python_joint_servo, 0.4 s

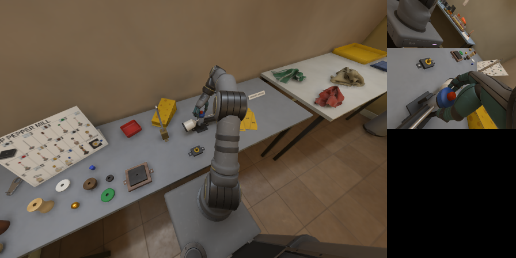R joints 32 38 4 71 24 97 -134, 452 -140 124, 0 -1 -100, -24 97 -1, 47, tips 13 9 104, 20 69 105, 6 69 106. Torso joints 353. Base. Head -26 52. Camera 8 125 637, 56 -27 -79, -44 -90 0
arm.servo_j([0.557, 0.656, 0.076, 1.241, 0.417, 1.690, -2.345])
arm.gripper.move(0.047)
arm.move_thumb(0.013, 0.009, 0.104)
arm.move_index(0.020, 0.069, 0.105)
arm.move_middle(0.006, 0.069, 0.106)
torso.move(0.353)
base.move(0.000, 0.000, 0.000)
head.move(-0.455, 0.904)

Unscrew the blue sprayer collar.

arm.servo_j([0.584, 0.297, -0.020, 1.776, 0.738, 1.084, -1.774])
arm.gripper.move(0.048)
arm.move_index(0.020, 0.070, 0.105)
head.move(-0.452, 0.904)
